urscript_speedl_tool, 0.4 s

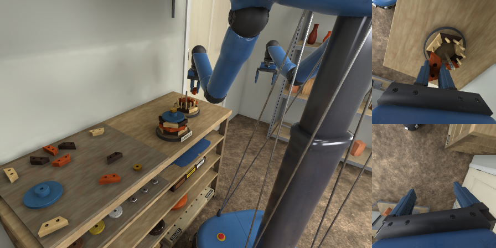R 536 438 1372, 0 100 0, -97 0 26, 94. L 77 461 1220, -2 99 10, -97 -5 26, 25. Base. Camera 613, 3 49 87, 100 -5 0

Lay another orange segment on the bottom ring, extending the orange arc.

speedl(in_tool([0.000, 0.000, 0.000, 0.00, 0.00, 0.00]), a=5) # right
rq_move(0) # right
speedl(in_tool([0.006, -0.012, 0.081, 0.12, 0.20, -0.01]), a=5) # left
rq_move(255) # left
set_base([0.000, 0.000, 0.000])
